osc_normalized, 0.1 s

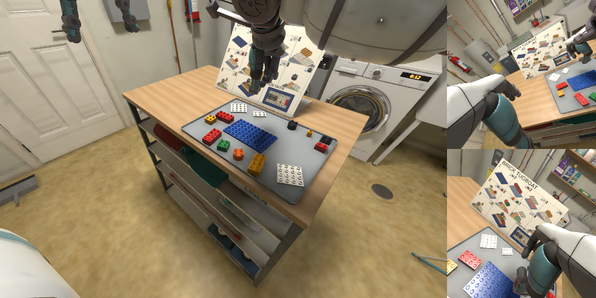R 723 171 151, -1 0 -100, 100 -9 -1, 11, tips 24 36 133, 26 79 135, 8 55 93. L 537 496 299, 0 0 -100, -100 0 0, 119, tips 21 14 152, 30 -130 154, 6 -130 154. Camera 254 39 363, 64 35 -69, 48 -88 0

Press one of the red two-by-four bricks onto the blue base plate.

[0.008, 0.080, -0.037, -0.004, 0.005, -0.022, 0.83, 0.000, 0.007, 0.001, 0.000, 0.000, 0.000, 0.000, 0.000, 0.000, 0.000, 0.000, 0.000, 0.000, 0.000, 0.000, -1.00, 0.000, 0.000, 0.000, 0.000, 0.000, 0.000, 0.000, 0.000, 0.000]
